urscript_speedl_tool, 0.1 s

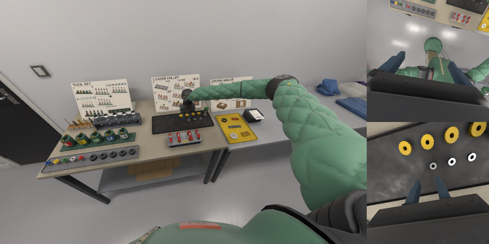R 31 677 718, 0 100 0, 98 0 19, 38. L -319 -130 224, 0 100 0, 98 0 17, 110. Base. Head -10 45. Camera 740, 0 71 70, 100 0 0

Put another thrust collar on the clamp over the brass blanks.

speedl(in_tool([0.048, 0.042, 0.017, 0.00, 0.00, 0.00]), a=5) # right
rq_move(168) # right
speedl(in_tool([0.005, 0.004, 0.001, 0.00, 0.00, 0.00]), a=5) # left
rq_move(0) # left
set_base([0.000, 0.000, 0.00])
set_head([0.00, 0.00])
